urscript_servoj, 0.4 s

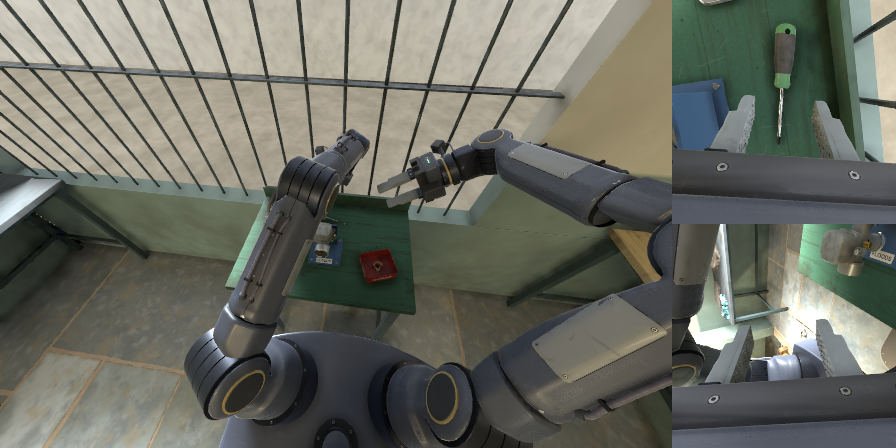R joints 13 24 23 90 31 75 -16, 447 -52 1152, -16 84 -51, 18 -49 -85, 55. L joints -30 66 -32 50 -13 73 95, 642 128 959, 8 37 -93, 98 -22 0, 50. Torso joints 528. Base. Head 9 52. Camera 48 11 1534, 61 10 -79, 15 -99 0
servoj([0.2264, 0.4266, 0.4053, 1.5635, 0.5410, 1.3026, -0.2725]) # right
rq_move(128) # right
servoj([-0.5170, 1.1556, -0.5522, 0.8753, -0.2316, 1.2823, 1.6615]) # left
rq_move(138) # left
set_torso([0.528])
set_base([0.000, 0.000, 0.0000])
set_head([0.1555, 0.9071])

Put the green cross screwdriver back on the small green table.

halt
